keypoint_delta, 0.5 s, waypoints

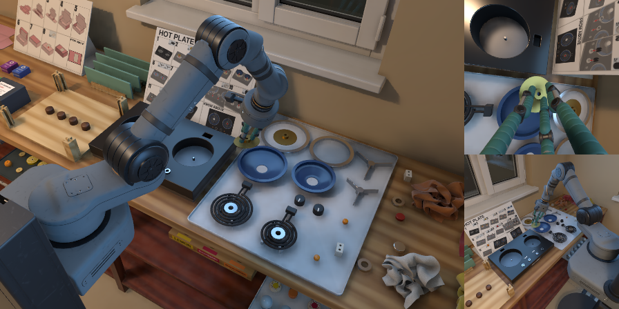R 50 871 972, -18 92 35, -35 -39 85, 27. Base. Camera 982, 0 70 71, 100 -1 0

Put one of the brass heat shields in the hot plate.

R375525488440481509419474465
